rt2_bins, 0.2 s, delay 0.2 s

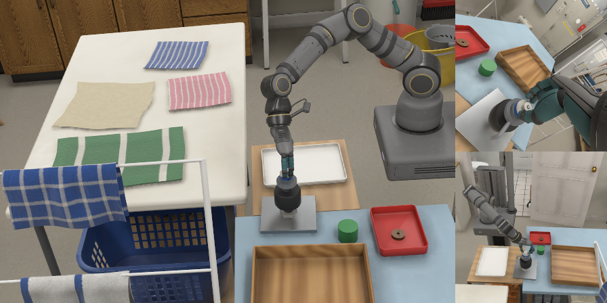R 458 311 166, 0 0 -100, -4 100 0, 27, tips 13 19 105, 18 59 105, 3 59 105. Base. Camera 467 1647 1221, 8 -80 -59, -99 -3 -10

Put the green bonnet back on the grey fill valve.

0 108 141 136 142 112 134 65 128 119 128 128 137 128 128 137 128 128 128 128
